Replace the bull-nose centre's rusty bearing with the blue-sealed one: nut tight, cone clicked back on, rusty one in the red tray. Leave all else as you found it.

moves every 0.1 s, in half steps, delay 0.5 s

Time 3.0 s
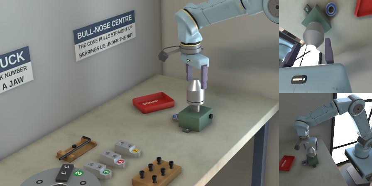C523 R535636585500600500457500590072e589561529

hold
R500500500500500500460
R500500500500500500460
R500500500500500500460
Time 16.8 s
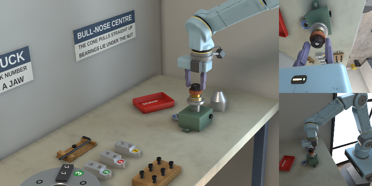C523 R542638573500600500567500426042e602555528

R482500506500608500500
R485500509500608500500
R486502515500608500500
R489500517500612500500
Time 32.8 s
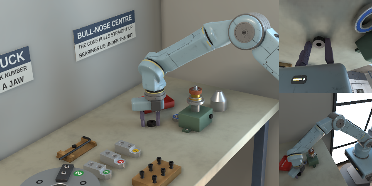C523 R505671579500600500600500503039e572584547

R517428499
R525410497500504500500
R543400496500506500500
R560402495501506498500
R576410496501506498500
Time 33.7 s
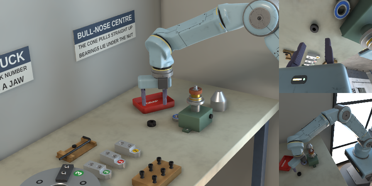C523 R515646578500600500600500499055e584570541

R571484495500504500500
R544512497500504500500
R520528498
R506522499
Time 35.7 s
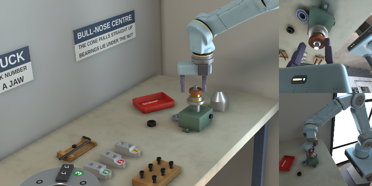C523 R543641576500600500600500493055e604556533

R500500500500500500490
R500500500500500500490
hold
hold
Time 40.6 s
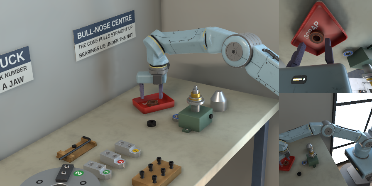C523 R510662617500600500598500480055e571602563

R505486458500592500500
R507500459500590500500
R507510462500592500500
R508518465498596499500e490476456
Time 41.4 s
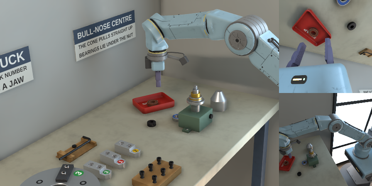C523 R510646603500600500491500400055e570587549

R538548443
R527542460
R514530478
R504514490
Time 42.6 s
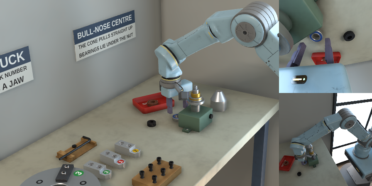C523 R519662584500600500416500445055e571575531

hold
hold
R500498500500500500460
R500500500500500500460
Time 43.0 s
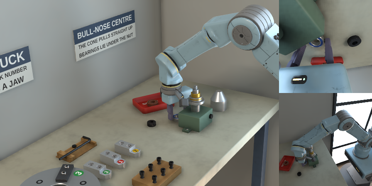C523 R520670585500600500416500445055e569578534

R500500500500500500460
R500500500500500500460
R500500500500500500490
R500500500500500500490
R500500500500500500490
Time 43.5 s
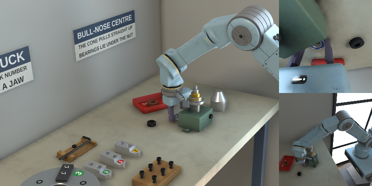C523 R520670585500600500416500445053e569578534

hold
hold
hold
hold
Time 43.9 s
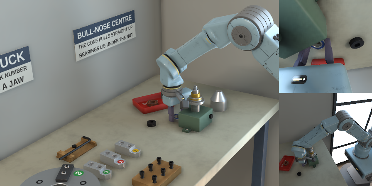C523 R520670585500600500416500445040e569578534

R494478499
R489452498
R491416499
R499392497
R510376492
R521378485
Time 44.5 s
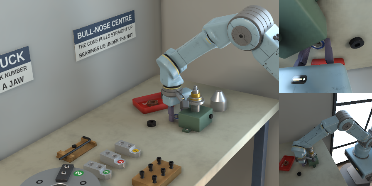C523 R520670585500600500416500445040e569578534

R538388474
R553404465
R558438461
R551478464
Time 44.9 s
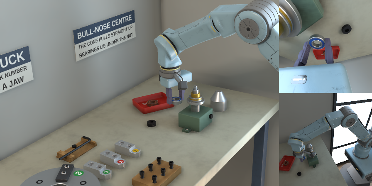C523 R519650585500600500416500445040e573573531

R532516475
R516534489
R505528496
hold
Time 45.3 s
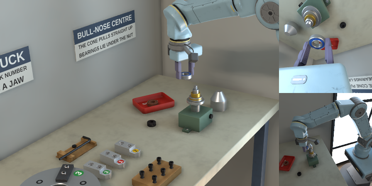C523 R529627577499600500416500445040e588560522

hold
hold
R500516504
R499534506
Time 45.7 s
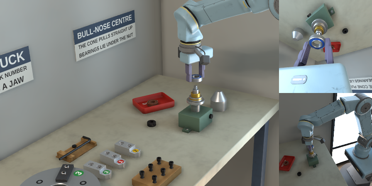C523 R534631574500600500416500445040e591558520

R500538504
R499528502
R500522500
R500520500
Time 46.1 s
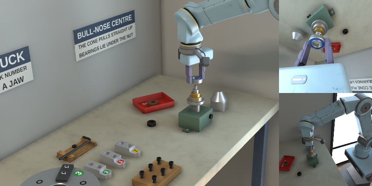C523 R534632574500600500416500445040e591558520

R500522500
R500528500
R500532500498500499500
R500534500
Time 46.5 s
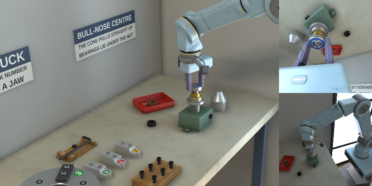C523 R534639575500600500416500445040e588559521

R500532500
hold
hold
hold
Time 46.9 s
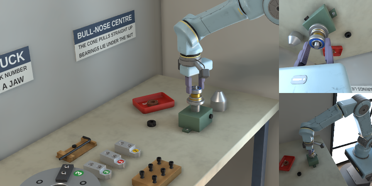C523 R534641575500600501417501445041e587560521

hold
R500520500497496501500
R502520497497476501500
R506520494497452501500
R507518493497440501500
R509514494497438501500
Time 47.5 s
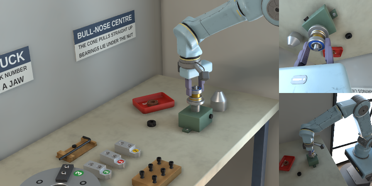C523 R534643575501600501417501445040e587560521

R510514495497438501500
R509512496497442501500
R508512498498462499500
R504512500498484499500
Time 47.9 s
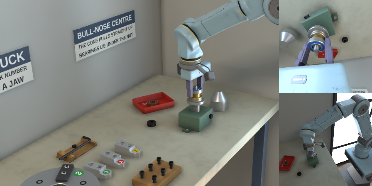C523 R535644574501600501436501423039e589559523

hold
hold
R502508501
R500504500
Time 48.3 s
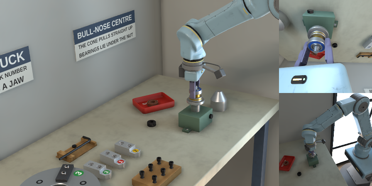C523 R536644573500600501466500406039e592558524

hold
R500504500498498499514
hold
hold
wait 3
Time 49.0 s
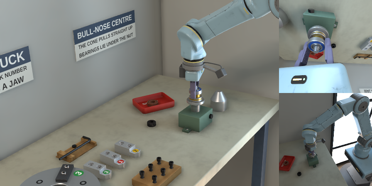C523 R536644573500600500469500405039e592558524

R499478497
R499450494500496500488
R503420492500480500500
R502400497500462500500
R493390500500446500500
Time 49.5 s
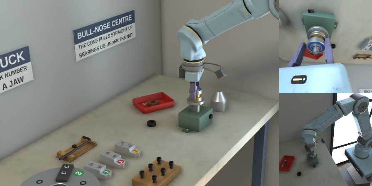C523 R536644572500600500470500405053e592558524

R472398504500434500500
R435434506500426500500
R407476510500424500500
R390524514498420499500e414560543
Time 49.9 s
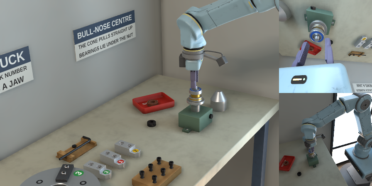C523 R536629571500600500484500401041e597555522

R396560515498420499500
R422594515500420500500
R453618515500420500500
R480628513499422502500
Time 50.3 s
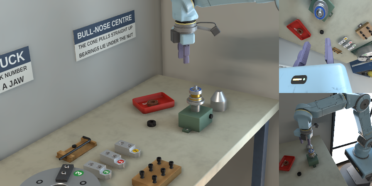C523 R524613573500600501536501407041e591559526

R494632513499424502500
R503614511499434502500
R502596508500444500500
R500572507502458501500
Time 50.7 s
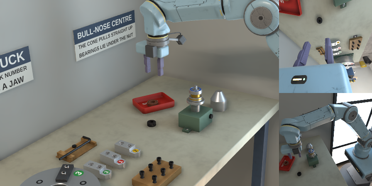C523 R508631576501600500582500443041e577571535

R500548504501472503500
R501522503499486502500
hold
hold
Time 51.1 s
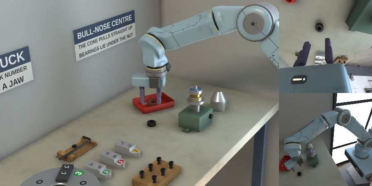C523 R507653578500600500599500485041e576576541

hold
R497522501
R496542500
R491544499
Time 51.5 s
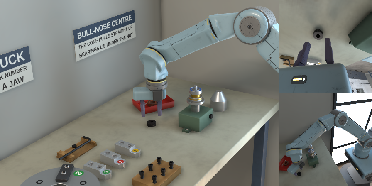C523 R507662579500600500600500503041e575580545

R491528499
R494516501
hold
R500500500
R500498500500500500460
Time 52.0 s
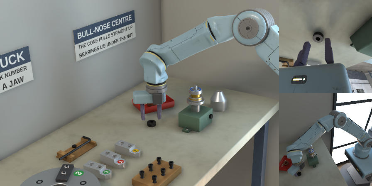C523 R507666579500600500600500503041e573582546

R500498500500500500460
R500500500500500500460
hold
hold
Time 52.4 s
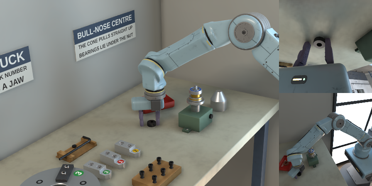C523 R505670579500600500600500503041e572584547

hold
hold
hold
R500476500500498500500
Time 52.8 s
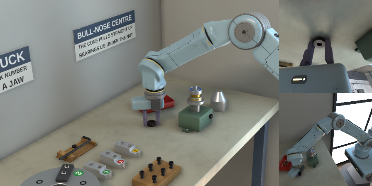C523 R505670579500600500600500503029e572584547

R503450499500496500500
R513416501502490501500
R528398501501484498500
R548388499500482500500
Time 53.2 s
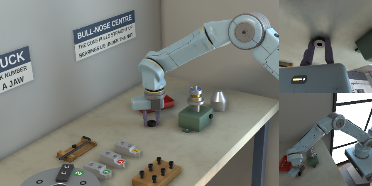C523 R505670579500600500600500503028e572584547

R568396497500482500500
R588408498498482499500
R598420498498480499500
R601438497500482500500
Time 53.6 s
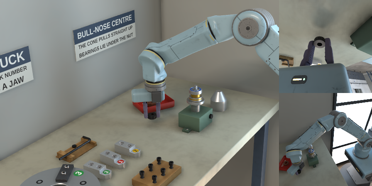C523 R507657579500600501600500508028e577577544

R594456497501484498500
R566488496499488497500
R540512499498492499500
R519516500
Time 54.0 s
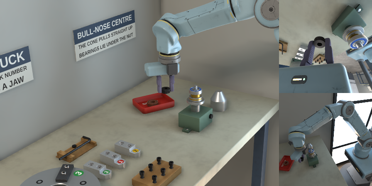C523 R523636579499600500598500522028e594563538

hold
hold
hold
R498514499
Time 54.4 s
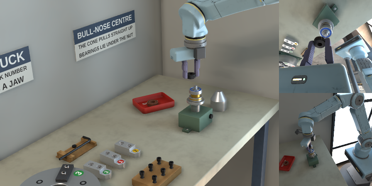C523 R540629578500600501595500532028e605556533

R498528499
R500528500
R500520500
R500516500
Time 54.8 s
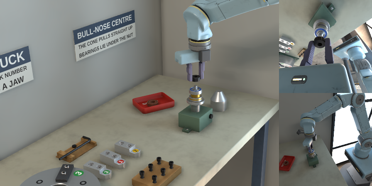C523 R542630578500600500594500533028e606556533

R500514500
hold
hold
R499504497500522500500
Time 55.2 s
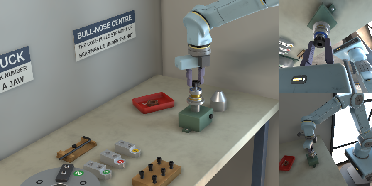C523 R541635578500600500594500533028e605557534

R501500494500550500500
R499500490500576500500
R497500489500594500500
R496500488500604500500
R493500489500604500500
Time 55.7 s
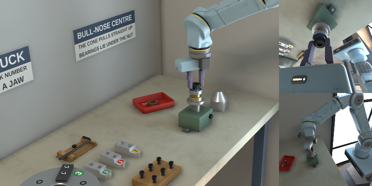C523 R542637578500600500595500531028e604557534

R492500490500604500500
R491500492500602500500
R488500493500602500500
R488500497500602500500
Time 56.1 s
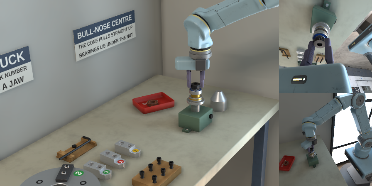C523 R542637576500600500596500472028e603556531

R487500499500604500500e476504482
R487500501500604500500
R486500503500606500500
R487502506500608500500
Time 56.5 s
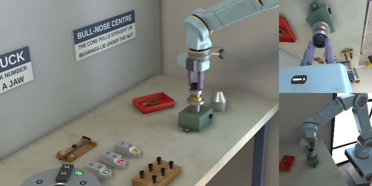C523 R540637574500600500549500413028e600556527

R489502507500606500500
R491502511500608500500
R493502512500612500500
R494502513500612500500
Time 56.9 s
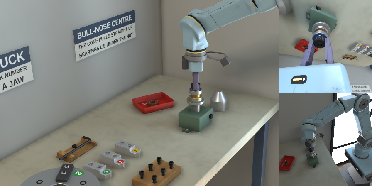C523 R537637574500600500473500404028e595557524

R499502513500614500500
R500502514500614500500
R504502512500614500500
R507502511500616500500
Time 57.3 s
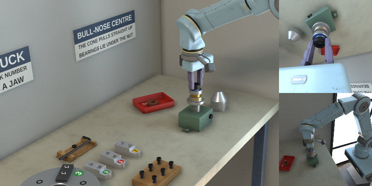C523 R535637575500600500417500444028e591558522

R510502511500620500500
R512502507500618500500e473512476
R513502506500618500500
R513502501500620500500
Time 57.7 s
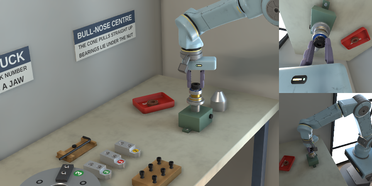C523 R535637578500600500403500526028e586560520

R513502499500618500500
R512504496500618500500
R511504493500620500500
R509504489500618500500
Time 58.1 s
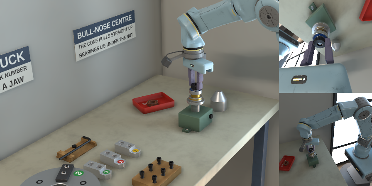C523 R537637580500600500469500595028e580563514

R507504488500616500500
R505504489498604499500e451538462
R502504489498580499500e444548465
R500504493500552500500e451546472
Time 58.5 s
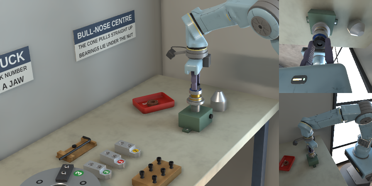C523 R540637580500600500544500590028e576565510

R499504497500526500500
hold
hold
R502502501500498500514e494506499
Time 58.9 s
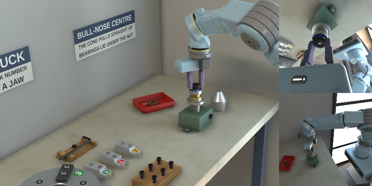C523 R542637578500600500596500526028e567571502

R503500502500494500500e490510496
R507500504500476500500e496504502
R506500509500450500500e521478515
R501500513500420500500e542460531
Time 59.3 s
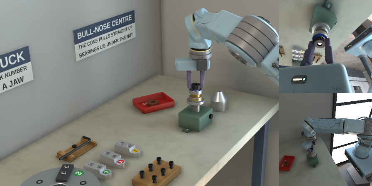C523 R542637577500600500600500502028e561577498

R495500516500398500500
R488500516500386500500
R486498515500384500500
R484498511500382500500
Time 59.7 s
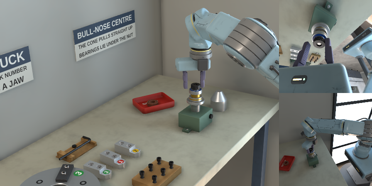C523 R543637578500600500599500515042e562576499

R480500506499380502500
R478500501499382502500
R480500497500382500500
R482500491500384500500
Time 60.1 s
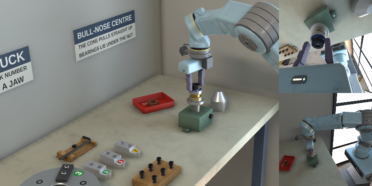C523 R541637581500600500561500579042e571568507

R484500488500380500500
R488498485500384500500
R489498484500384500500
R493500481500382500500
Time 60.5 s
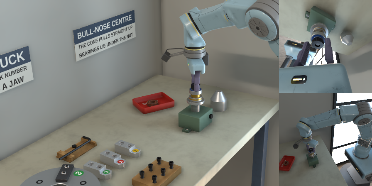C523 R537637582499600500477500597042e578564514

R498500480500382500500
R506500480500386500500
R507500481500386500500
R511500483500386500500
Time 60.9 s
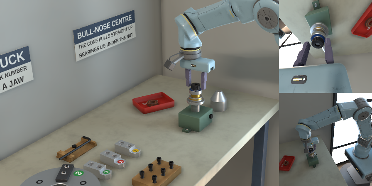C523 R534637580500600500415500553042e582562518

R513500487500386500500
R517500492500390500500
R519500493500392500500
R519500496500392500500
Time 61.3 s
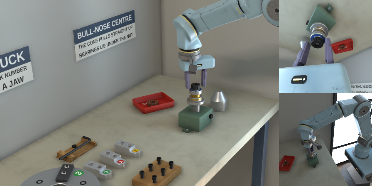C523 R534637575500600500409500459042e589559521

R519500500500396500500
R516500505500396500500
R516500508500398500500
R515500510500398500500e513498510
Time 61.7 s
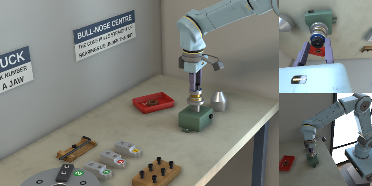C523 R537637572500600500471500404042e596556523

R513500513500398500500
R508500514500396500500
R506500518500396500500
R500500519500398500500
